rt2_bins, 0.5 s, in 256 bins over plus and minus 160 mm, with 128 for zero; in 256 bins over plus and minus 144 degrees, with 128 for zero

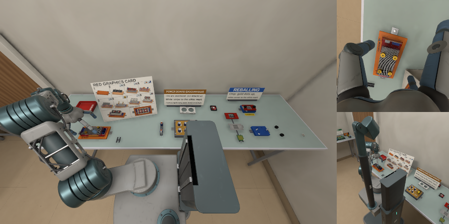R 510 -313 92, 0 0 -100, -50 -86 0, 132, tips 0 -73 158, 124 0 138, 0 79 158, -124 0 138. Base. Head -90 52. Camera -60 88 746, 0 -62 -79, -100 0 0

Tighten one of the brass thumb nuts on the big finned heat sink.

0 128 151 111 128 128 129 103 128 144 128 128 128 128 128 112 128 128 128 128 128 128 128 128 128
